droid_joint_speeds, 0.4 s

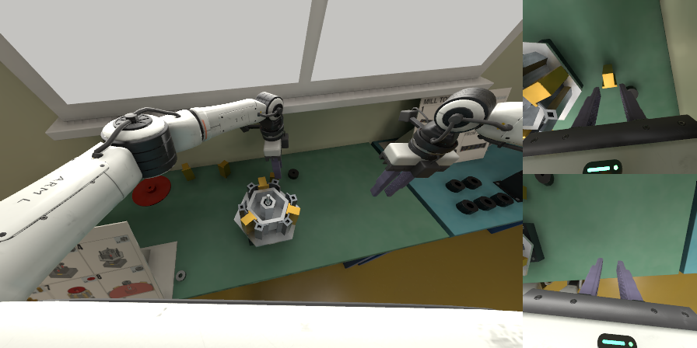R joints 97 68 -105 109 -90 82 -140, 423 -345 177, 0 0 -100, 0 -100 0, 31. L joints 80 -5 -95 42 -86 73 -49, 558 -56 102, -2 -17 -98, 99 -10 0, 42. Torso joints 404. Base. Head 1 52. Camera 145 1 606, 62 1 -79, 2 -100 0

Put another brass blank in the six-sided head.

[0.00, 0.00, 0.00, 0.00, 0.00, 0.00, 0.00, 0.76, -0.05, 0.02, -0.01, -0.03, -0.01, -0.05, -0.05, 0.67, 0.000, 0.000, 0.000, 0.000, 0.00, 0.00]
